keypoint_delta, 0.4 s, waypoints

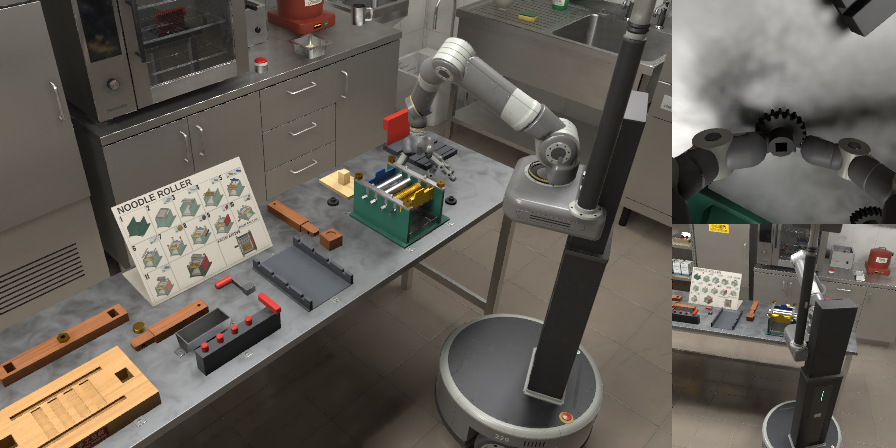R 306 1249 1989, 5 99 -13, 100 -6 -2, 24, tips 0 -25 158, 30 125 157, 0 23 160, -30 125 157. Base. Camera 2115, 0 59 81, 100 -1 0

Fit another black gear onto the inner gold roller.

R500502500508500500491501501t500504500i500500500m500495500r500500500 B500500500
